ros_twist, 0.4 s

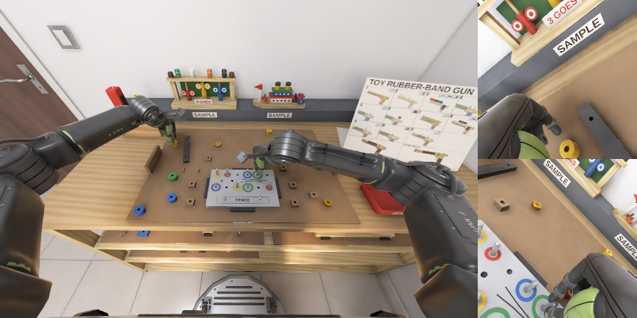R 474 -69 54, 0 1 -100, 97 23 1, 0, tips 15 37 125, 18 56 127, 7 45 66, -10 42 58, -22 41 53. L 657 292 49, -1 1 -100, -99 -12 1, 19, tips 15 -23 125, 16 -71 125, 6 -43 74, -10 -40 66, -21 -39 59. Base. Head 0 46. Camera 104 1 493, 69 0 -72, 0 -100 0

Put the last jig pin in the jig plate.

right_twist: {linear: {x: 0.000, y: 0.000, z: 0.000}, angular: {x: 0.00, y: 0.00, z: 0.00}}
right_gripper: {position: 0.008}
right_thumb: {thumb_x: -0.002, thumb_y: -0.014, thumb_z: 0.000}
right_index: {index_x: -0.002, index_y: 0.014, index_z: -0.003}
right_middle: {middle_x: 0.000, middle_y: -0.003, middle_z: 0.013}
right_ring: {ring_x: 0.000, ring_y: -0.008, ring_z: 0.008}
right_little: {little_x: 0.000, little_y: 0.000, little_z: 0.006}
left_twist: {linear: {x: 0.000, y: 0.000, z: 0.000}, angular: {x: 0.00, y: 0.00, z: 0.00}}
left_gripper: {position: 0.019}
left_thumb: {thumb_x: 0.000, thumb_y: 0.000, thumb_z: 0.000}
left_index: {index_x: 0.000, index_y: 0.000, index_z: 0.000}
left_middle: {middle_x: 0.000, middle_y: 0.000, middle_z: 0.000}
left_ring: {ring_x: 0.000, ring_y: 0.000, ring_z: 0.000}
left_little: {little_x: 0.000, little_y: 0.000, little_z: 0.000}
cmd_vel: {linear: {x: 0.000, y: 0.000}, angular: {z: 0.000}}
head: {pan: 0.00, tilt: 0.00}
